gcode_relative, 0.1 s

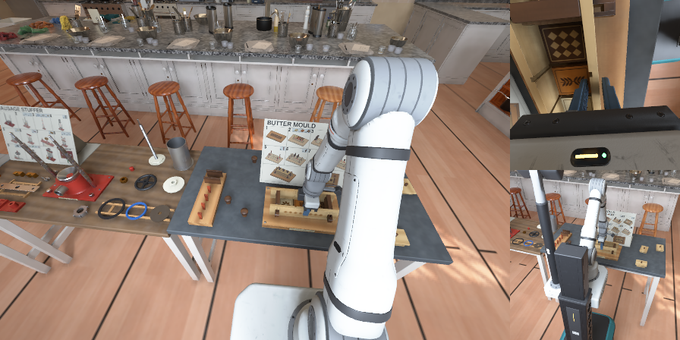R 464 -7 869, -1 0 -100, -100 3 1, 21. Base. Camera 4 157 1563, 69 6 -72, 8 -100 0

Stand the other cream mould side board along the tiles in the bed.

G91 G1 X0.0 Y0.0 Z0.0 A0.0 B0.0 C0.0 S23.5
